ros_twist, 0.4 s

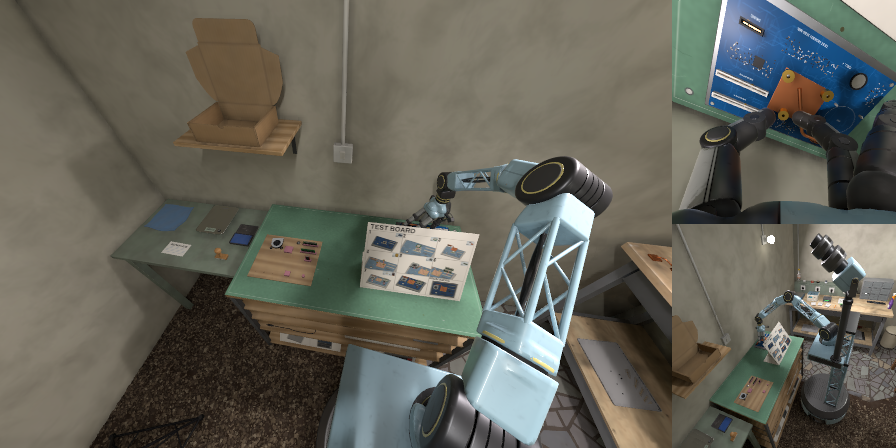R 865 -40 893, 0 1 -100, -49 87 1, 22, tips 0 -24 176, 30 124 158, 0 22 179, -30 123 158. Base. Head 15 48. Camera 17 224 1741, 65 17 -74, 26 -97 0

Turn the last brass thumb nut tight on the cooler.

twist: {linear: {x: 0.001, y: -0.001, z: 0.001}, angular: {x: 0.00, y: 0.00, z: 1.71}}
gripper: {position: 0.023}
thumb: {thumb_x: 0.000, thumb_y: 0.000, thumb_z: 0.000}
index: {index_x: 0.000, index_y: 0.002, index_z: -0.003}
middle: {middle_x: 0.000, middle_y: 0.000, middle_z: 0.000}
ring: {ring_x: 0.000, ring_y: 0.000, ring_z: 0.000}
cmd_vel: {linear: {x: 0.000, y: 0.000}, angular: {z: 0.000}}
head: {pan: 0.00, tilt: 0.00}
